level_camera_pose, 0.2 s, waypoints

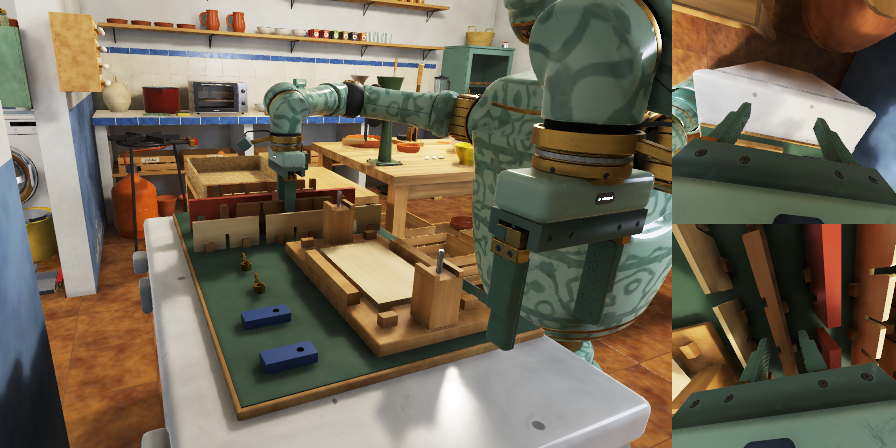R -99 273 926, 0 100 1, -41 0 91, 40. L 178 181 315, 1 100 0, -91 1 -42, 88. Base. Camera 347, 1 32 95, 100 -4 0
R475568481500600501459500591040 L545545329501600500409501458088 B500500500

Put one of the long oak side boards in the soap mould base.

R475569481500600501459500591040
